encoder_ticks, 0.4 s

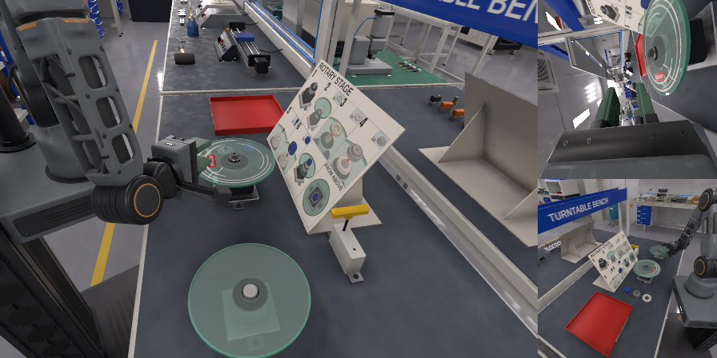R joints 85 28 132 61 90 -75, 244 -227 188, 84 52 -16, -10 -13 -99, 28. Torso joints 557. Base. Camera 51 -678 511, 50 60 -63, 80 -60 6
3018,2364,3553,2746,3076,1190,28,557,0,0,2048

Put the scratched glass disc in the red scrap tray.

3042,2598,3475,2767,3093,1081,28,557,0,0,2048
